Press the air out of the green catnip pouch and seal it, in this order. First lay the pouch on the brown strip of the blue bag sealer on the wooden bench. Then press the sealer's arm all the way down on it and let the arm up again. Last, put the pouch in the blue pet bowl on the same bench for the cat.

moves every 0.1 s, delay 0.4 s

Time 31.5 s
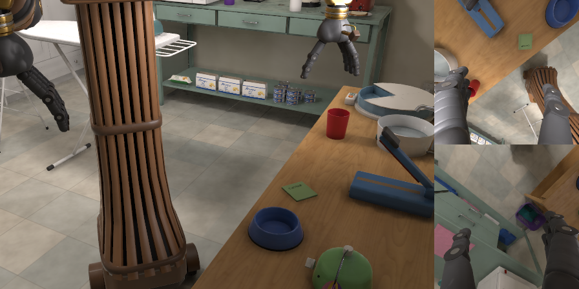C528 R417572408500600500596500530126t500425645i523574647m500574647r477574647e393539486 L579591536500600500405500470126t500576645i523426647m500426647r477426647e568507617

hold
R500502500 L500502500e500503500
R500509500e500509500 L500509500e500509500
R500517501e500517500 L500517500e500517500
R500523500e500522501 L500523500e498528501
R500526500e500523501 L500526500e496536502
R500523500e500521501 L500523500e497529501
R500519500e500520500 L500519500e500521500
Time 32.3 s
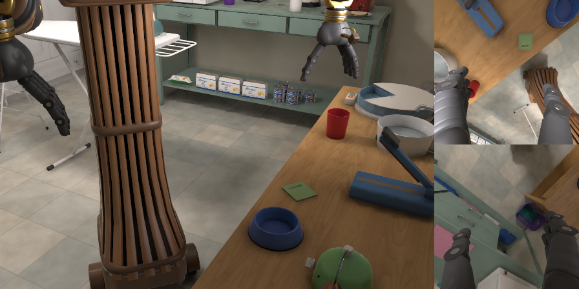C528 R417575408500600500596500530126t500425645i523574647m500574647r477574647e393541486 L579594536500600500405500470126t500576645i523426647m500426647r477426647e568509617

R500517500e500520500 L500518500e501516499
R500514501e500519499 L499514500e505504498
R500506500 L499506500e504498498
L500501500e501499499
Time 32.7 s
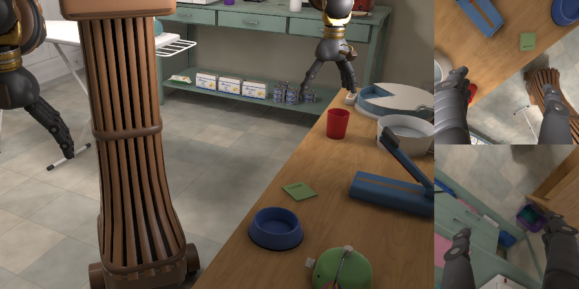C528 R417586408500600500596500530126t500425645i523574647m500574647r477574647e393550487 L579605536500600500405500470126t500576645i523426647m500426647r477426647e567522618

Le499500501
hold
hold
L496500494498494503500t500497500i500504500m500504500r500504500
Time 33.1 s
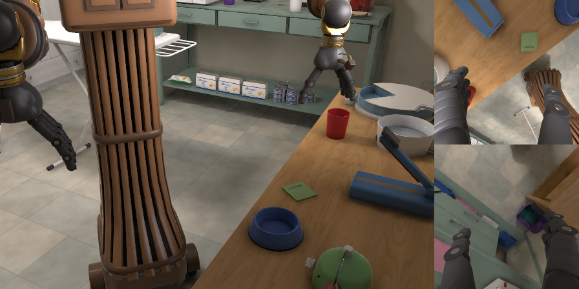C528 R418590408500600500595500530126t500425645i523574647m500574647r477574647e393558486 L579609536500600500405500470126t500576645i523426647m500426647r477426647e569526617

L493499488495487507500t500495500i500505500m500505500r500505500
L489498482492480510500t500495500i500505500m500505500r500505500
L487498478491476512500t500496500i500504500m500504500r500504500
L485499476490474513500t500496500i500505500m500505500r500505500
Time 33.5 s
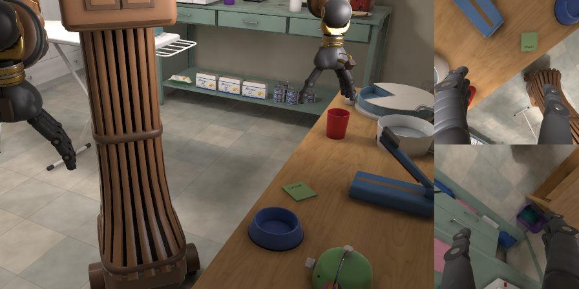C528 R417590408500600500595500530126t500425645i523574647m500574647r477574647e393558486 L579609536500600500405500469126t500576645i523426647m500426647r477426647e569526617

L485499475490473513500
L485499476490473513500t500497500i500504500m500504500r500504500
L485499476490473513500t500497500i500504500m500504500r500504500
L486498477490474515500t500497500i500504500m500504500r500504500
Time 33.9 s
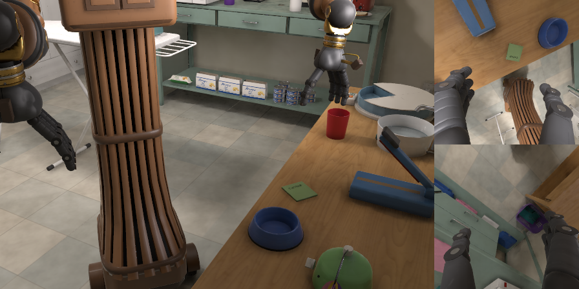C528 R417590408500600500596500530126t500425645i523574647m500574647r477574647e393558486 L573609527486598485421480442120t500570645i523433647m500433647r477433647e567531617

L488497478491475516500t500497500i500504500m500504500r500504500
L491495479493475517500t500497500i500504500m500504500r500504500
L492494480493476519500t500497500i500504500m500504500r500504500
L493495481493476519500t500496500i500504500m500504500r500504500
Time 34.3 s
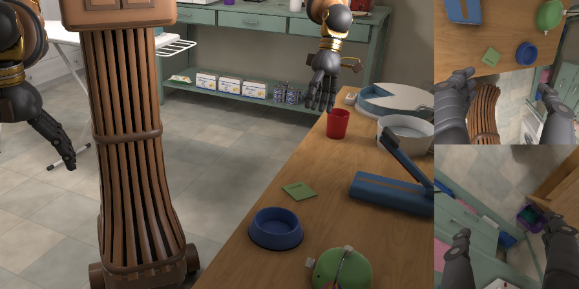C528 R417590408500600500596500530126t500425645i523574647m500574647r477574647e393558486 L567608517479592466452460422112t500567645i523437647m500437647r477437647e567533618

L494495482494476519500i500504500m500504500r500504500
L495494483494477521500t500496500i500504500m500504500r500504500
L497494484494478522500t500496500i500504500m500504500r500504500
L499495485494478522500t500496499i500504500m500504500r500504500
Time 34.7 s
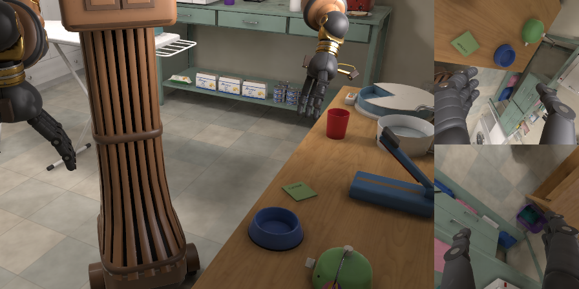C528 R417590408500600500596500530126t500425645i523574647m500574647r477574647e393558486 L563606506472578443503442419103t500563646i523442647m500442647r477442647e565536620

L500495486495479522500t500496499i500505500m500505500r500505500
L502495487495479522500t500496500i500505500m500505500r500505500
L504496488495479523500t500496500i500505500m500505500r500505500
L504497490495480524500t500496500i500505500m500505500r500505500
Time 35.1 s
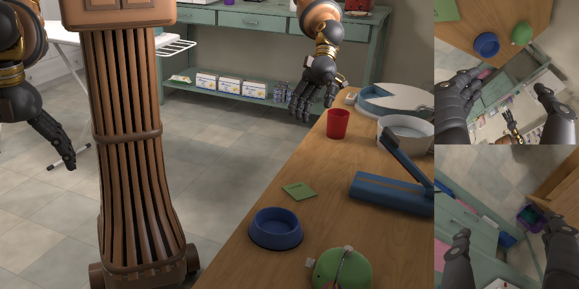C528 R417590408500600500596500530126t500425645i523574647m500574647r477574647e393558486 L561603498473563427550444433094t500559646i523447647m500447647r477447647e562543621

L504497491495481524500t500496500i500505500m500505500r500505500
L506498492495481524500t500495500i500505500m500505500r500505500
L507499493495481524500t500495500i500505500m500505500r500505500
L507501495495482524500t500495500i500505500m500505500r500505500
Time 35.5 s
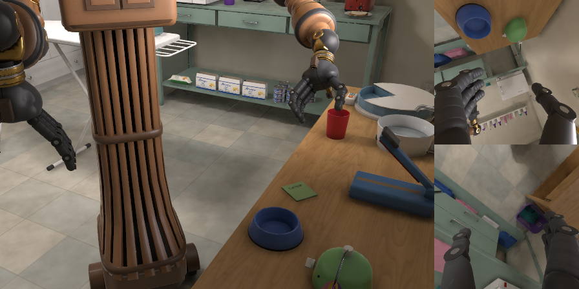C528 R417590408500600500596500530126t500425645i523574647m500574647r477574647e393558486 L562601492478550416581461456086t500555645i523451647m500452647r477452647e558550622

L508502497494482525500t500495500i500505500m500505500r500505500
L509503498494482525500t500495500i500505500m500505500r500505500
L509505498495482525500t500496500i500505500m500505500r500505500
L508506499494483525500t500496500i500505500m500505500r500505500
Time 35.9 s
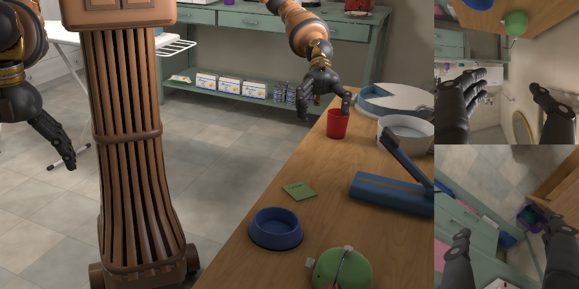C528 R417590408500600500595500530126t500425645i523574647m500574647r477574647e393558486 L565600488488536407599493485076t500551645i523457647m500457647r477457647e553557623

L508508500494483525500t500495500i500505500m500505500r500505500
L508510502494483525500t500495500i500505500m500505500r500505500
L508511503494483525500t500495500i500505500m500505500r500505500
L507514505493483526500t500495500i500505500m500505500r500505500
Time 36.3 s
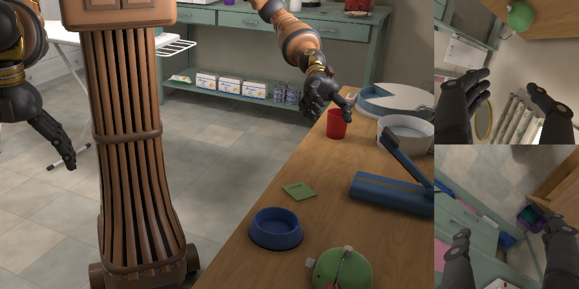C528 R417590408500600500595500530126t500425645i523574647m500574647r477574647e393558486 L569602487503526403594532511066t500546645i523462647m500462647r477462647e548564623

L506515505493483526500t500495500i500505500m500505500r500505500
L505516506492484525500t500495500i500505500m500505500r500505500
L504518507492484525500t500495500i500505500m500505500r500505500
L503520508493483525500t500495500i500505500m500505500r500505500
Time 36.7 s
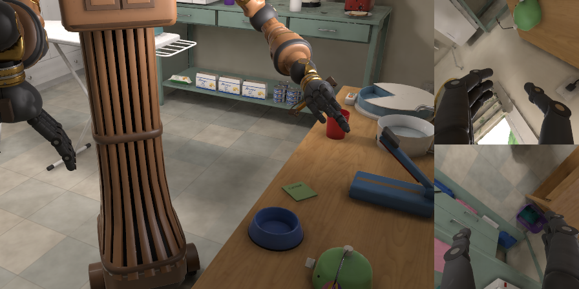C528 R417590408500600500596500530126t500425645i523574647m500574647r477574647e393558486 L573606487519520404569567528056t500541645i523468647m500468647r477468647e541571623

L501522509493483525500t500495500i500505500m500505500r500505500
L499523510492483525500t500495500i500505500m500505500r500505500
L497524510492483525500t500495500i500505500m500505500r500505500
L495526510492482525500t500495500i500505500m500505500r500505500
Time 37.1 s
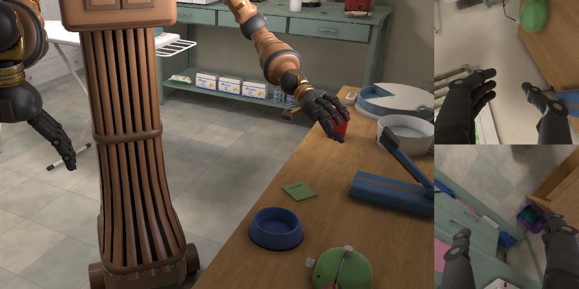C528 R417590408500600500596500530126t500425645i523574647m500574647r477574647e393558486 L576613490535520409529590531045t500536645i523473647m500473647r477473647e532578623

L493527511492482525500t500494500i500505500m500505500r500505500
L490528511492482524500t500494500i500505500m500505500r500505500
L487529511493482524500t500494500i500505500m500505500r500505500
L484530511493482524500t500494500i500505500m500505500r500505500
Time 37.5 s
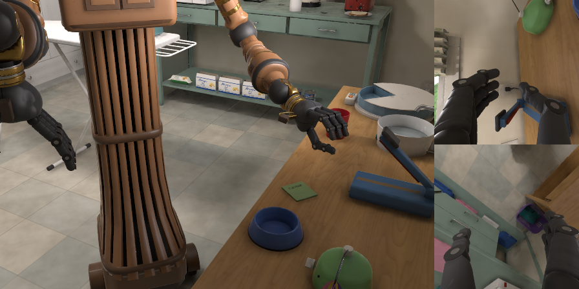C528 R417590408500600500596500530126t500425645i523574647m500574647r477574647e393558486 L576626495551527418479596519033t500531645i523479647m500480647r477480647e523584621

L481530511493482524500t500494500i500506500m500506500r500506500
L480528510493483522500t500494500i500506500m500506500r500506500
L481525509494485519500t500494500i500506500m500506500r500506500
L485519507496488514500t500494500i500506500m500506500r500506500
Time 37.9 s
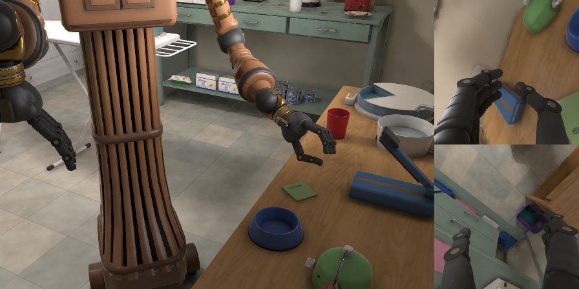C528 R417590408500600500596500530126t500425645i523574647m500574647r477574647e393558486 L571639500560539430443582496022t500524645i523485647m500485647r477485647e512590619

L490513504498492509500t500494500i500505500m500505500r500505500
L495506502499496505500t500494500
Lt500494500
Lt500494500
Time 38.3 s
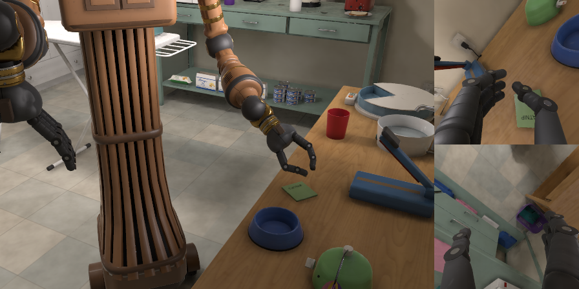C528 R417590408500600500596500530126t500425645i523574647m500574647r477574647e393558486 L563651504562552441424559472009t500518645i523491647m500491647r477491647e502593616

Lt500494500
L500501500t500498499i500501499m500501499r500501499
L499510499t500493497i500504498m500504498r500504498
L498520499t500496498i500502499m500503498r500502499
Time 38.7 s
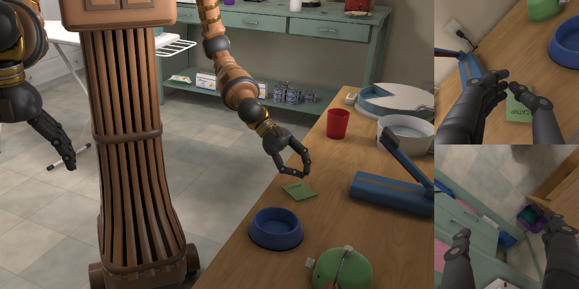C528 R417590408500600500595500530126t500425645i523574647m500574647r477574647e393558486 L561654505562555444422553467000t500512645i523495647m500495647r477495647e500594615

L499524499m500503499
L499523499
L499519500
L499513500
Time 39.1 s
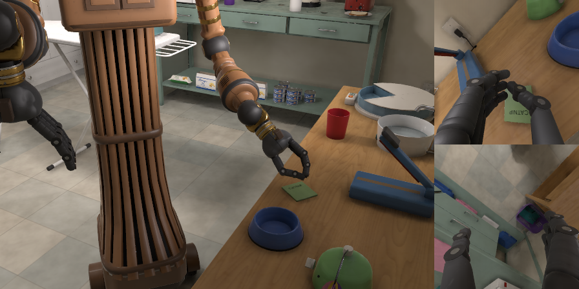C528 R417590408500600500595500530126t500425645i523574647m500574647r477574647e393558486 L561657505562555444422554467000t500509645i523497646m500495647r477497646e499594614

L500508500
L500506501
L500505501i500502500m500505499r500502500
hold
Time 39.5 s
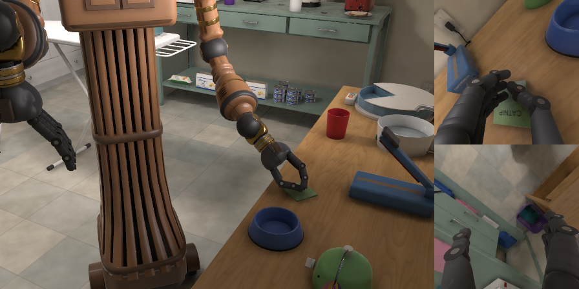C528 R417590408500600500595500530126t500425645i523574647m500574647r477574647e393558486 L560666505562555443422554467000t500508645i523498646m500494647r477498646e497596610

hold
Lm500505498
R501500500 L500503503
L494502509
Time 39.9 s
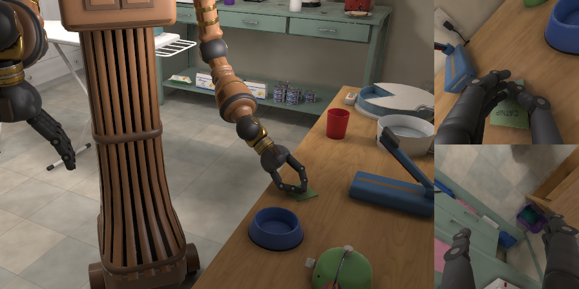C528 R417590408500600500596500530126t500425645i523574647m500574647r477574647e393558486 L560668504562554443423554467000t500508645i523498646m500494647r477495646e497596608

L488501516
L481501522
L477501525t500498498m500504498
L476501526500500500500
L478501524
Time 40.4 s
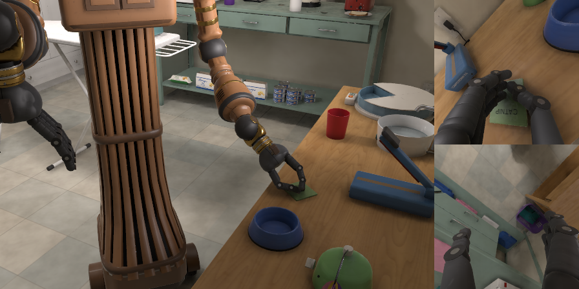C528 R417591408500600500596500530126t500425645i523574647m500574647r477574647e393558486 L558668507562554443423554467000t500509645i523500646m500495648r477494648e496596610

L483501519
L488501514m500503499
L493501508t500497499
hold
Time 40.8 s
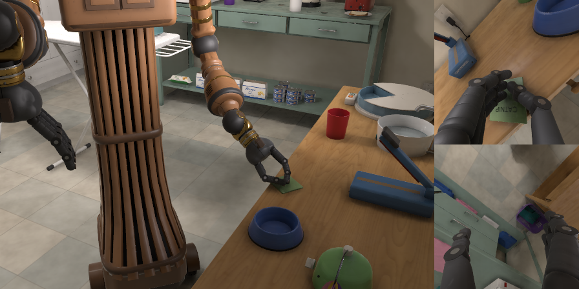C528 R417590408500600500596500530126t500425645i523574647m500574647r477574647e393558486 L550668515562554443423554467000t500509645i523500646m500495647r477495648e490594619

hold
hold
L499497502502502499500t500499499i500498500m500501499r500502498
L498494504505504497500t500505500i500490501m500494500r500494499
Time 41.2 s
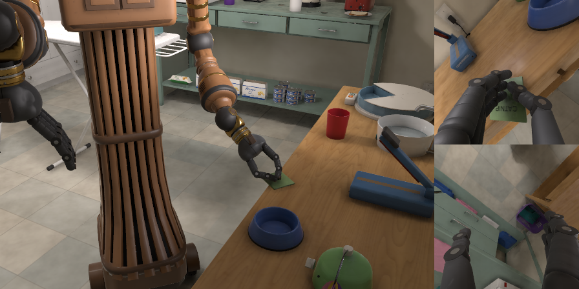C528 R417590408500600500596500530126t500425645i523574647m500574647r477574647e393558486 L544668521562554443423554467000t500510644i523500646m500495647r477495647e485593625

L497494507508507494500t500512501i500483501m500488500r500487500
L496496509510509492500t500514500i500486500m500482500r500486500
L495497509511510491500t500511500i500486500m500487499r500486500
L495498509512511491500t500506500
L495498509512511491500
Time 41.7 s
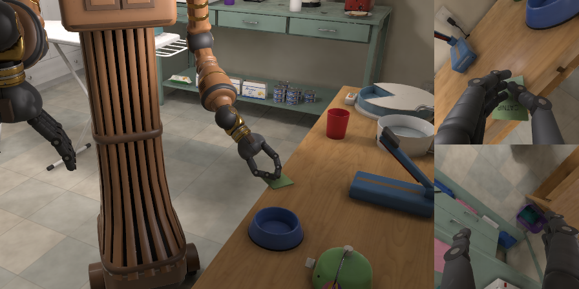C528 R417590408500600500596500530126t500425645i523574647m500574647r477574647e393558486 L544667522561555443423556470000t500510644i523499646m500495647r477497646e485592626

L495498510512511491500m500499500
L495499510512510491500
L495498509512510491500
L495498509512511491500
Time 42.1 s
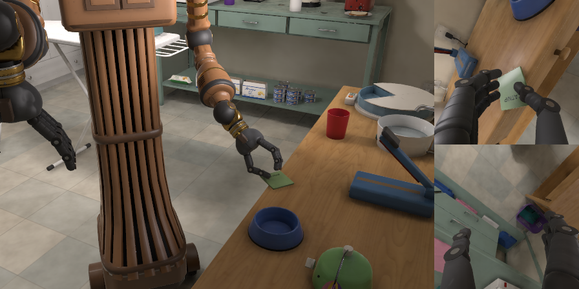C528 R417590408500600500596500530126t500425645i523574647m500574647r477574647e393558486 L542665526560557444429570494026t500522645i523481646m500479646r477481646e484590630

L495499509511510492500
L496501508510509492500
L496505507509508493500
L497514504505505496500
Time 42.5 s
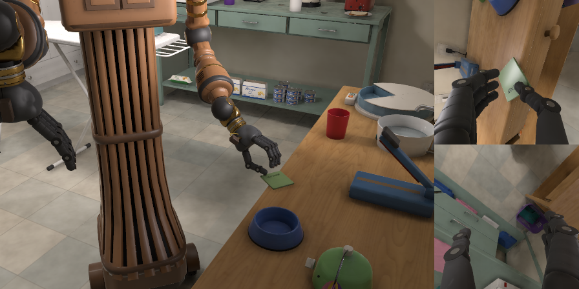C528 R417590408500600500596500530126t500425645i523574647m500574647r477574647e393558486 L539665530559559445440578519027t500523645i523479646m500478646r477478646e483589634

L500522502t500498500i500502500m500503500r500502500
L503519498499500498500t500497499i500501500m500501500r500501500
L504512496497500497500t500498500i500502500m500502500r500502500
L505506495496500496500t500497499r500501500
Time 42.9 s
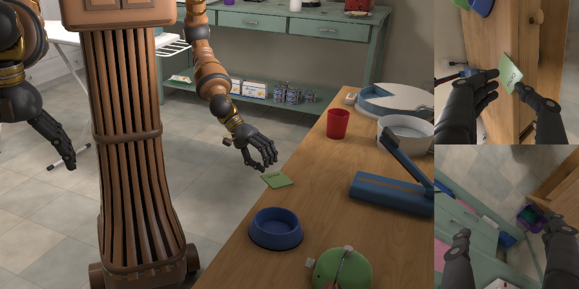C528 R417590408500600500596500530126t500425645i523574647m500574647r477574647e393558486 L537665534558561446454579540027t500523645i523479646m500478646r477478646e482587636

L505502496496500496500t500498500i500503500m500502500r500502500
L504500496496500497500i500501500m500501500r500500501
L503500497497500497500t500496499i500502500m500502500r500502500
L502500499496499496500t500497500i500504500m500504500r500504500
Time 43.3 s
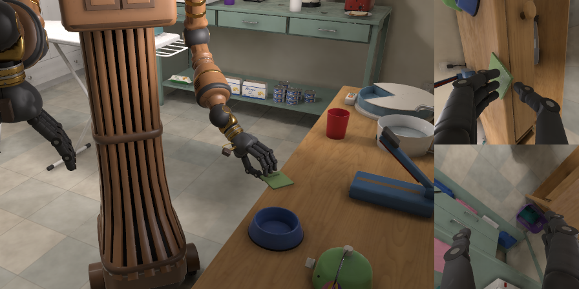C528 R417590408500600500595500530126t500425645i523574647m500574647r477574647e393558486 L538673533560558445457581540024t500521644i523480646m500480646r477479646e482590632

L500500501495499495500t500497501r500505500
L499500501495500494500t500497501i500504500m500504500r500505500
L499499500495500494500t500497500i500504500m500504500r500505500
L499499500t500496500m500504500r500504500
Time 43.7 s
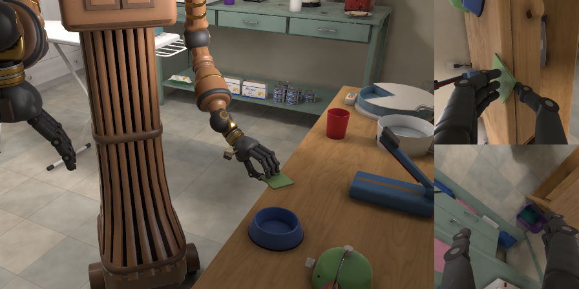C528 R417590408500600500595500530126t500425645i523574647m500574647r477574647e393558486 L540674531562552442462585536021t500520644i523482646m500481646r477480647e482591629

L500499500499500499500t500497499i500501500m500501500r500501500
Lt500498500i500502500m500502500r500501500
L500500501t500498500m500501500r500502500
Li500503500m500503500r500503500
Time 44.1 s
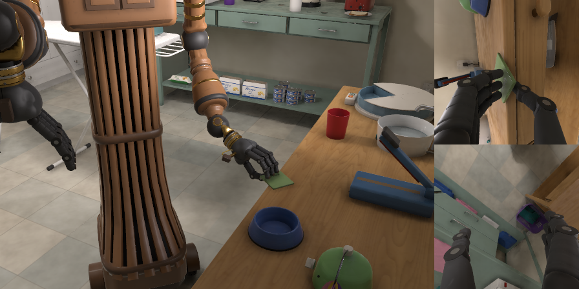C528 R417590408500600500596500530126t500425645i523574647m500574647r477574647e393558486 L540674531567542439469591528013t500516645i523486646m500485646r477486647e480592627

Lt500496500i500504500m500504500r500505500
Lt500501500i500505500m500504500r500505500
Li500501500m500505500r500500499
Lt500496498i500501499m500501499r500502499
